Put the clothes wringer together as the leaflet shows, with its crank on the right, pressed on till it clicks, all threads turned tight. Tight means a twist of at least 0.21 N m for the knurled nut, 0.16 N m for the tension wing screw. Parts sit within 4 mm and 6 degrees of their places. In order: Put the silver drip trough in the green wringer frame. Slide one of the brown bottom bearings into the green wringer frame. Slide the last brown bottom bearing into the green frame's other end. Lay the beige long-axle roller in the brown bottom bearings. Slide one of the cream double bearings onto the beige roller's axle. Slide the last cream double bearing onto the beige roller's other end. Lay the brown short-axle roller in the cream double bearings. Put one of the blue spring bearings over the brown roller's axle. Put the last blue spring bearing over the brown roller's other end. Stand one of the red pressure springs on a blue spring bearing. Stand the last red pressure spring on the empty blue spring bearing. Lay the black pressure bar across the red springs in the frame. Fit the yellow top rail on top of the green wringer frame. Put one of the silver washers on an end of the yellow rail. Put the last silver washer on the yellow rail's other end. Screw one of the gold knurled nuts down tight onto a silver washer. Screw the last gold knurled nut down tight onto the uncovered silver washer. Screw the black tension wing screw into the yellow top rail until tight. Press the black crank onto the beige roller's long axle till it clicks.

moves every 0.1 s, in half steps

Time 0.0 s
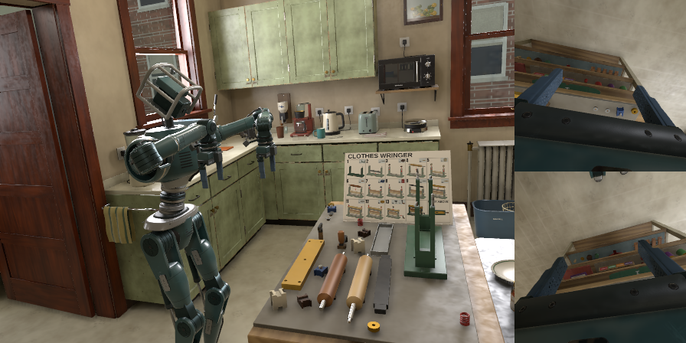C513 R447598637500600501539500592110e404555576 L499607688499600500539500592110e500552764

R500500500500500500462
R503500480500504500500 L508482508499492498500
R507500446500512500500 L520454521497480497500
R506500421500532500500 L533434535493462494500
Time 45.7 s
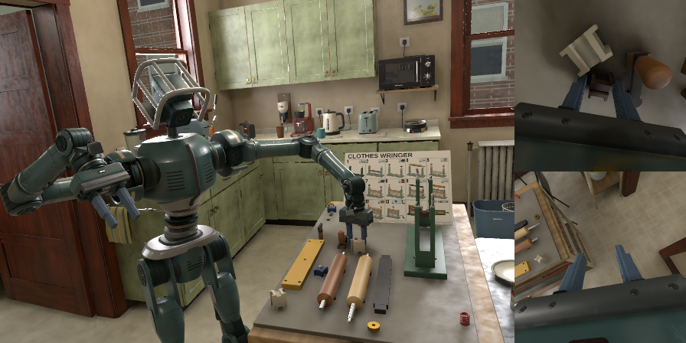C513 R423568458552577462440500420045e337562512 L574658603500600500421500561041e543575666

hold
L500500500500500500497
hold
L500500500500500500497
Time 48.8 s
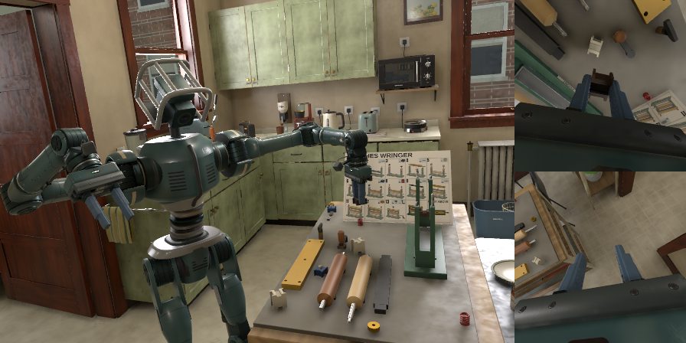C513 R418568456550576459436500423045e336562515 L577616592500600499476501597029e549564662

B537519441
B537519443
B531516452
B520511468
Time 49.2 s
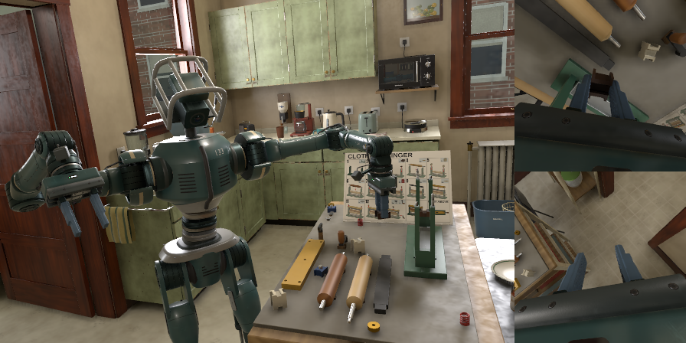C513 R407568449542577451424500435045e335562521 L586617557499600500493500600029e569564631

B508504486
hold
hold
hold
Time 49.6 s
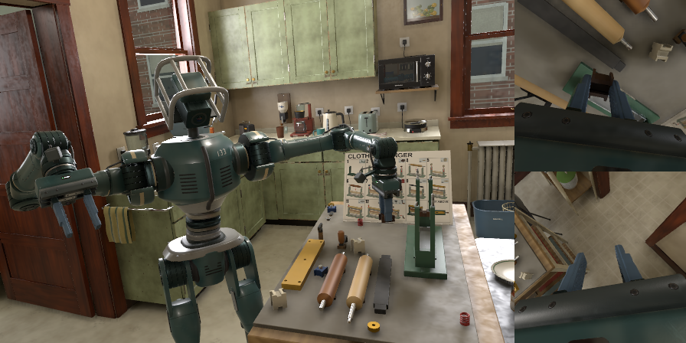C513 R404568449541577450423500437045e335562522 L586616553500600500495500600029e571564626

hold
hold
hold
L509472498500502500500
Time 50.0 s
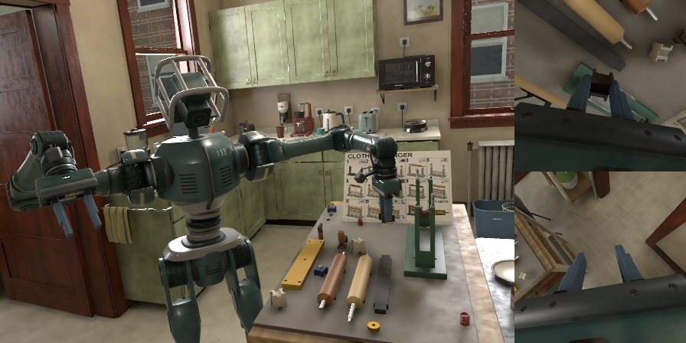C513 R404568449541577450423500437045e335562523 L586617553500600500495500600029e571564626

L520444492500506500500
L534424486500516500500
L547414482500524500500
L559414477500532498500
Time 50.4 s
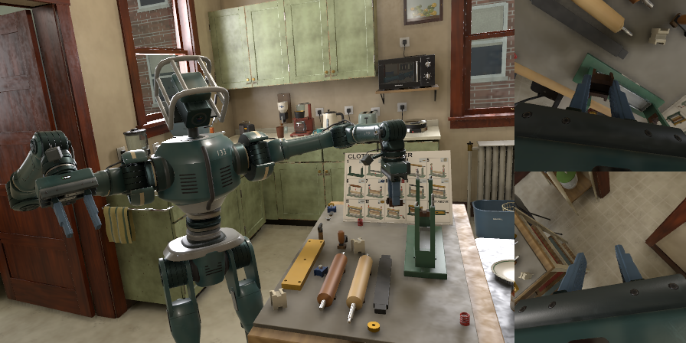C513 R404568449541577450423500437045e335562522 L592604550499600500504500600029e570560620

L568422475500536498500
L570444473500536498500
L568470475500532498500
L549500483500522498500
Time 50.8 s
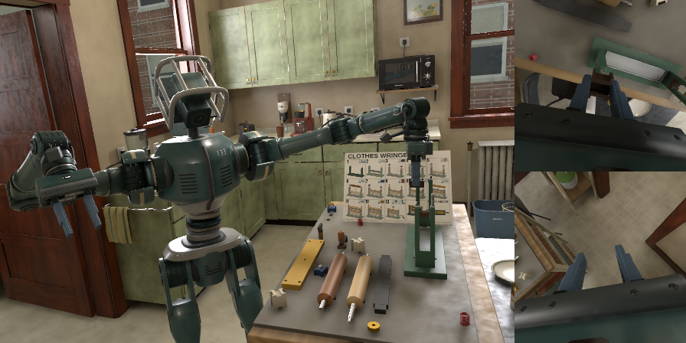C513 R404568449541577450423500437045e335562522 L608588544499600500532501595029e567553604

L529518490500510498500
L513514497
L504506501500500498500
hold
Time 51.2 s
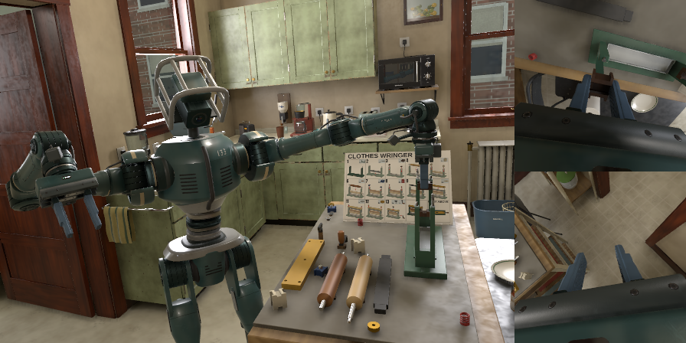C513 R404568449541577450423500437045e335562522 L611591543500600500536500593029e566554600

hold
L501514502501500502500
L503532503
L501552502
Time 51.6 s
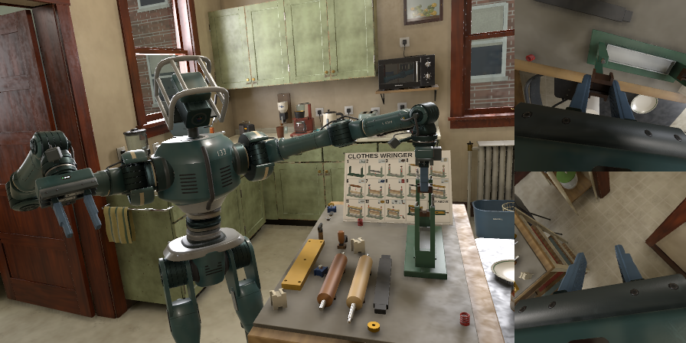C513 R404568449541577450423500437045e335562522 L612594543499600501536500593029e566555600

L500564502
L500552500
L500532500
L498516500
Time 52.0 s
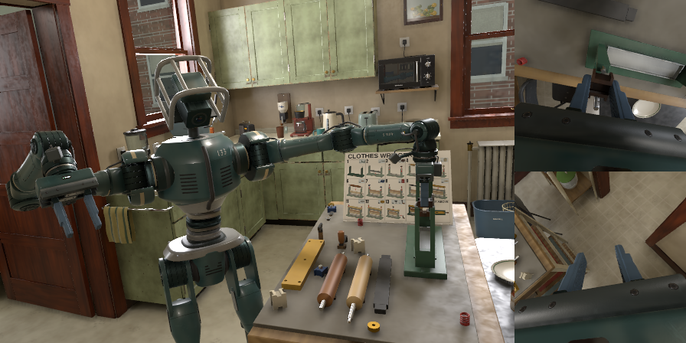C513 R404568449541577450423500437045e335562522 L612604544499600501536500593029e568560603

L500508500
L500504500
L500502500
hold
